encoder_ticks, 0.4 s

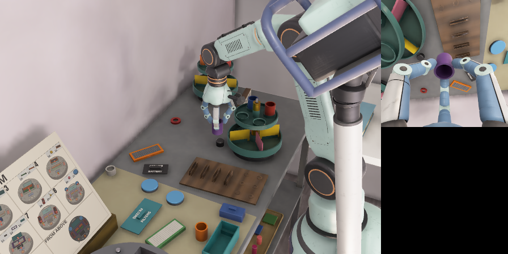R joints 29 4 110 5 57 -75, 351 -196 192, 0 -1 -100, 73 68 -1, 32, tips 0 -25 146, 21 11 146, -20 12 147. Torso joints 222. Base. Camera -8 947 1025, 30 -76 -58, -94 -35 -3
2380,2099,3300,2108,2694,1198,32,0,-25,146,21,11,146,-20,12,147,222,0,0,2048

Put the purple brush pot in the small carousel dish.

2534,2053,3341,2125,2715,1056,17,0,-17,143,11,6,142,-10,5,142,222,0,0,2048
